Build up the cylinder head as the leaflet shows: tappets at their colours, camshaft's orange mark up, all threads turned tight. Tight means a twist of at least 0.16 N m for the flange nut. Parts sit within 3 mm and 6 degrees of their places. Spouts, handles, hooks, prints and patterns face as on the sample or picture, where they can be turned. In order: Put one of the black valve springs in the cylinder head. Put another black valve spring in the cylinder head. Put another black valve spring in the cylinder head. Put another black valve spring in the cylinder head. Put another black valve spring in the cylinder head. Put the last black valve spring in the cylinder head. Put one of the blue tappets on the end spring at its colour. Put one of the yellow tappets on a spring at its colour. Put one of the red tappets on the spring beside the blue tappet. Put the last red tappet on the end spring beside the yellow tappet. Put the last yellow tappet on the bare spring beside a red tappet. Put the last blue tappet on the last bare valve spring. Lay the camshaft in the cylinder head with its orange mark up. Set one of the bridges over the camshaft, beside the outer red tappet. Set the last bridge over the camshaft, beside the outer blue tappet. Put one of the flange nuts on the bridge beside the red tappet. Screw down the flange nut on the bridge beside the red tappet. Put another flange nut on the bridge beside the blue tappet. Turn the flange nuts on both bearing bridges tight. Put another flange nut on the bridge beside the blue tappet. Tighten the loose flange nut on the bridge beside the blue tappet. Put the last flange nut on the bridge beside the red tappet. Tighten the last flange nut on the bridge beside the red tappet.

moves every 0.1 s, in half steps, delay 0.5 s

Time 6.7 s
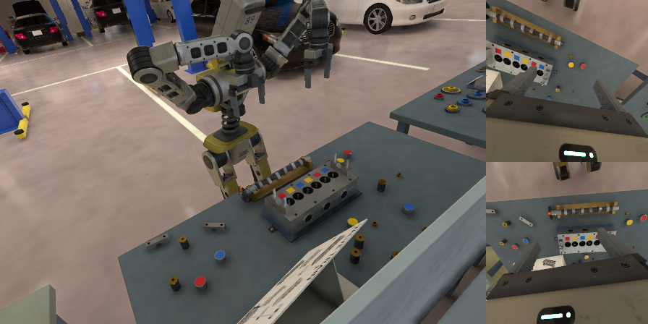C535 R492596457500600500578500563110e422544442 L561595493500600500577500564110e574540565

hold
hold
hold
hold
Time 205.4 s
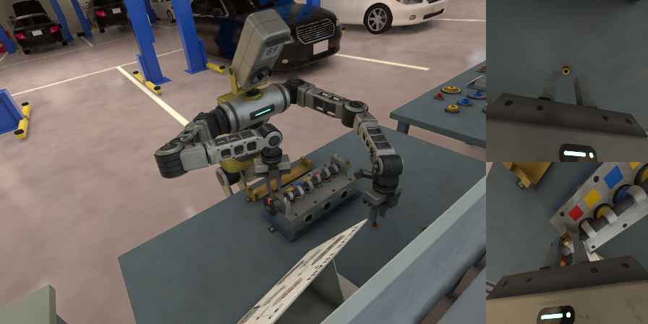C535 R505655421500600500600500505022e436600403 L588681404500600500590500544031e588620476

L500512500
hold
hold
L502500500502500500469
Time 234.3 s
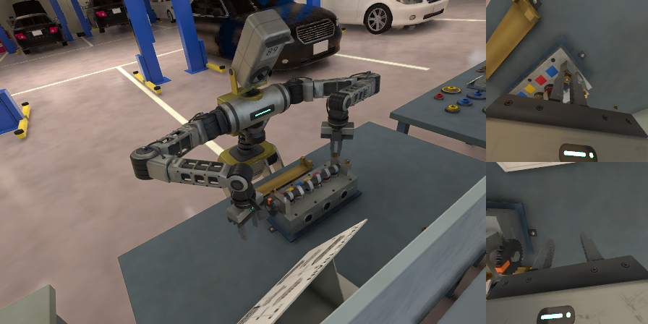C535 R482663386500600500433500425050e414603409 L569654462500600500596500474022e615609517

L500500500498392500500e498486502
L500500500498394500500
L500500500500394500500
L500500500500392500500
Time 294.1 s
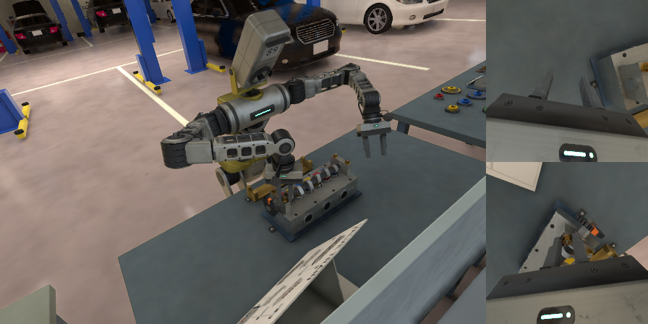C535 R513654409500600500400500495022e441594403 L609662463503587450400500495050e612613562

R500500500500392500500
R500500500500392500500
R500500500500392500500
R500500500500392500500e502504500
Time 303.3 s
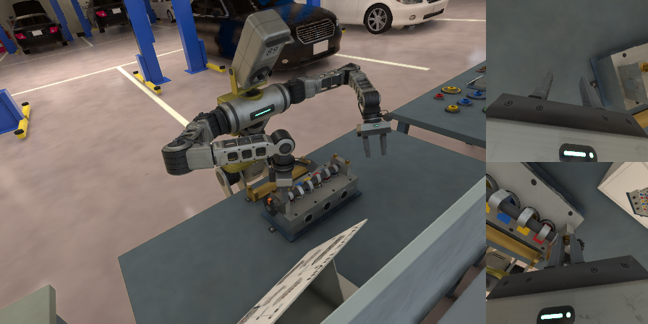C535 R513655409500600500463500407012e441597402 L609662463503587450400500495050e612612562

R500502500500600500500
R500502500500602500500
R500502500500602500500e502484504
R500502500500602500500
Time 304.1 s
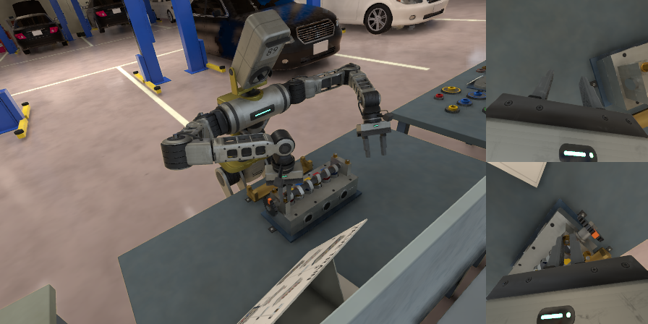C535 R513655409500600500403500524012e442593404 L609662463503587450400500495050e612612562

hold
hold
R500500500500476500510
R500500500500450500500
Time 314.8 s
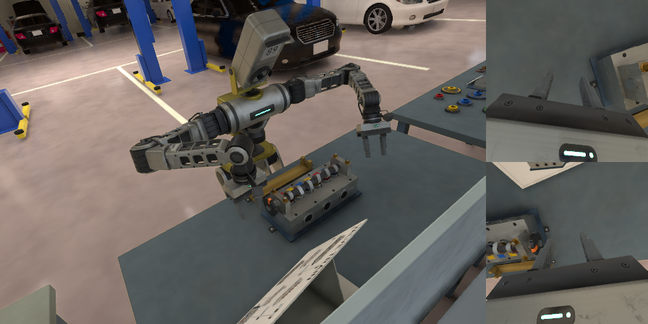C535 R483643387500600500419500442050e416598410 L609662463503587450400500495050e612612562

hold
hold
hold
hold
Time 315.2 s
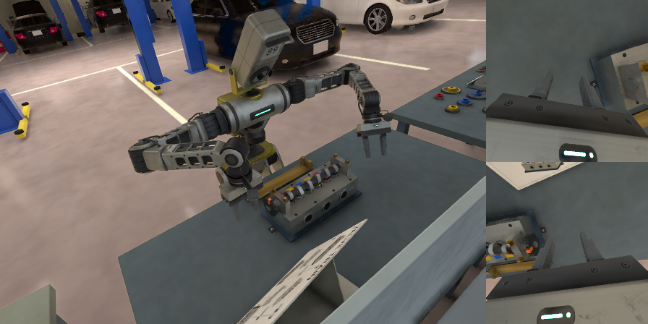C535 R482643386500600500419500441050e415598410 L609662463503587450400500495050e612612562

hold
hold
hold
hold
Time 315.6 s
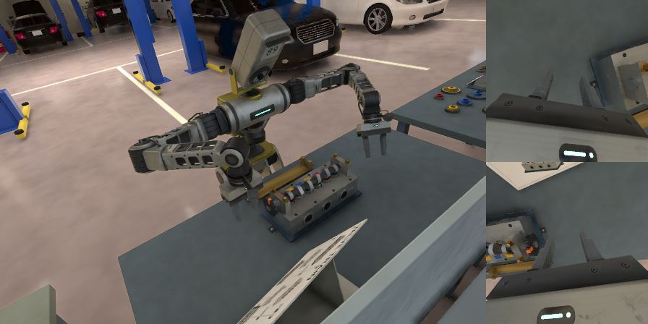C535 R482643386500600500419500442050e415598410 L609662463503587450400500495050e612612562

hold
hold
hold
hold
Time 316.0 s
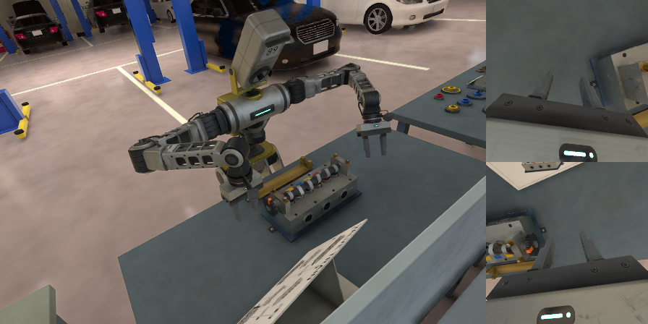C535 R482643386500600500419500442050e415598410 L609662463503587450400500495050e612612562

done
